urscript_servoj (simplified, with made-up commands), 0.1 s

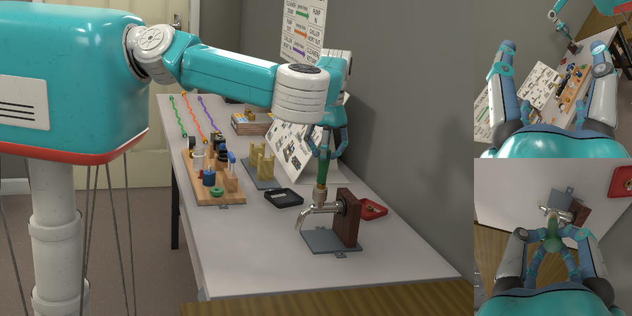R joints -47 76 44 112 -94 91 -92, 206 -610 1130, 1 0 -100, 3 -100 0, 24, tips 0 -18 123, 19 0 123, 0 19 123, -19 0 122. L joints 35 34 0 92 -57 90 -147, 438 186 1301, -18 -98 -7, -98 18 -4, 126, tips 0 73 123, 73 0 123, 0 -73 123, -73 0 123. Torso joints 640. Base. Camera -998 -710 1561, 90 24 -36, 27 -96 5
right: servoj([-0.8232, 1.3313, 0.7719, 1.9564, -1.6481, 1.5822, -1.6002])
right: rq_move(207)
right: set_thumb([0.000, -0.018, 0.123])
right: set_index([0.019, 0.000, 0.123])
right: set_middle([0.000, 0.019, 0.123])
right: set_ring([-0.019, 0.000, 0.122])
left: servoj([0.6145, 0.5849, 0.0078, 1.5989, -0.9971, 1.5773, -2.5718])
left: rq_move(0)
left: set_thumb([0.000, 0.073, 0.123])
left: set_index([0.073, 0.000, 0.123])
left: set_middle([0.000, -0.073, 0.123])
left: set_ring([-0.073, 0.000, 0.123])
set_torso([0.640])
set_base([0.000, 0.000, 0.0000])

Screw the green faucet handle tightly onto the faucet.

right: servoj([-0.8144, 1.3292, 0.7664, 1.9585, -1.6564, 1.5877, -1.1519])
right: rq_move(238)
right: set_thumb([0.000, 0.001, 0.112])
right: set_index([-0.010, 0.000, 0.105])
right: set_middle([0.000, -0.007, 0.106])
right: set_ring([0.007, 0.000, 0.106])
left: servoj([0.6139, 0.5846, 0.0077, 1.5981, -0.9973, 1.5778, -2.5730])
set_base([0.000, 0.000, 0.0003])
